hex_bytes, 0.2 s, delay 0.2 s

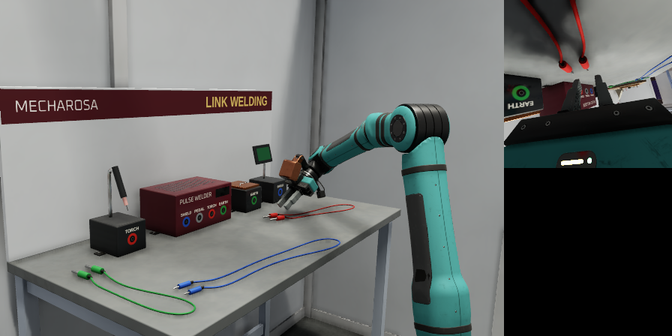R 119 397 1566, -63 63 -44, 57 0 -82, 26. Base. Camera 452, 0 17 99, 100 -2 0

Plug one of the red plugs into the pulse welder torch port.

8407FC85B800800800C2C800800800
